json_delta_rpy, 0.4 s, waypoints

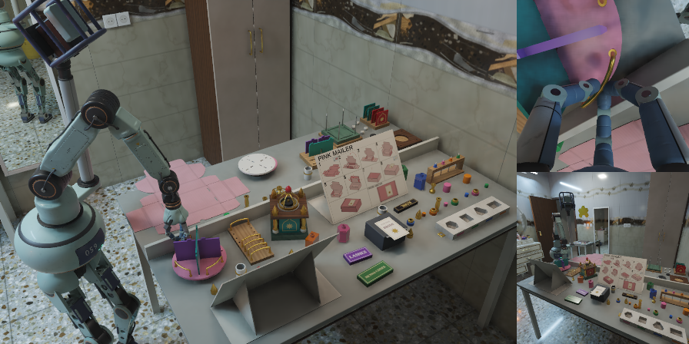R 402 150 83, 9 -6 -99, -96 25 -10, 3, tips 0 -12 146, 7 5 144, -6 5 145. Base. Camera 1266 -909 1271, -36 75 -56, 91 41 -4

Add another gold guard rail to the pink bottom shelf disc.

{"arm": {"position": {"x": -0.6, "y": -0.8, "z": -6.0}, "rotation": {"roll": 0.0, "pitch": -0.1, "yaw": 0.0}, "grip": 0.00, "thumb": {"thumb_x": 0.0, "thumb_y": 7.8, "thumb_z": -3.7}, "index": {"index_x": -6.0, "index_y": -4.6, "index_z": -4.4}, "middle": {"middle_x": 7.7, "middle_y": -6.5, "middle_z": -5.4}}, "base": {"forward": 0.2, "left": -0.1, "turn_left": 0.0}}
